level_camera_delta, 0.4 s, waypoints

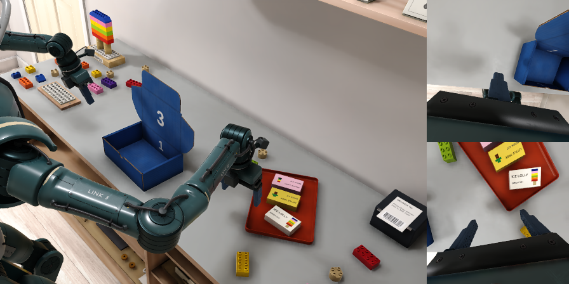R 102 831 861, 13 98 14, 80 -2 -61, 93. L -385 805 1260, 30 95 4, 65 -17 -74, 0. Base. Camera 954, 2 61 79, 100 -3 0

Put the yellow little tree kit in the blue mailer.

R568499448502493501515 L501500500500500500500
